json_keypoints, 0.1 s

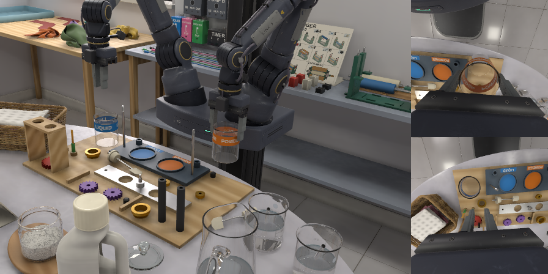R 418 -203 972, 1 0 -100, 0 100 0, 22. L 314 214 893, 1 1 -100, 0 100 1, 84. Base. Camera 1292 822 1385, -75 -52 -41, -59 81 5
{"right": {"points": [417.4, -203.6, 1091.9, 418.0, -224.2, 971.8, 418.0, -182.1, 972.0]}, "left": {"points": [312.7, 213.0, 1012.7, 313.8, 265.5, 893.0, 313.4, 162.0, 892.3]}, "base": [0.0, 0.0, 0.000]}

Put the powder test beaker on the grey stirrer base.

{"right": {"points": [418.2, -203.9, 1091.5, 418.9, -224.4, 971.4, 418.9, -182.3, 971.6]}, "left": {"points": [315.7, 156.7, 1019.1, 316.2, 203.9, 899.3, 315.8, 110.2, 899.0]}, "base": [-0.2, -0.1, 0.001]}
